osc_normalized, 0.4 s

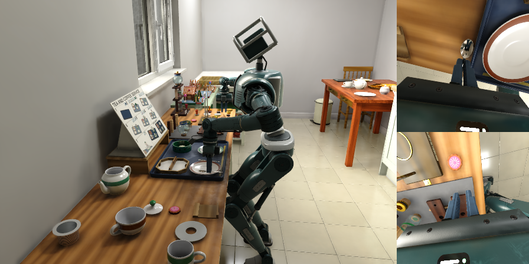R 239 -421 871, 0 0 -100, -100 1 0, 15. L 256 409 809, 2 17 -99, -6 -98 -17, 5. Base. Camera 124 1617 1411, 14 -94 -33, -99 -14 -2

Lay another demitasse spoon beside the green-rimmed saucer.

[0.000, 0.000, 0.000, 0.000, 0.000, 0.000, 0.73, 0.191, -0.512, 0.010, -0.001, -0.017, 0.019, 1.00, 0.000, 0.000, 0.000]
